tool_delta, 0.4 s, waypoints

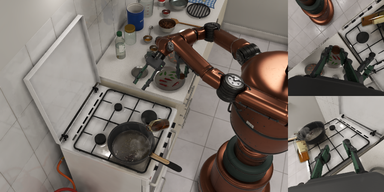R -15 1415 1235, -57 56 -60, -72 0 69, 56. L 218 1337 1238, 0 100 -1, -96 0 -27, 31. Camera 1529, 0 78 63, 100 0 0

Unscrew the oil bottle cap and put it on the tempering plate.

R499507499499500500500 L497497607500499513491
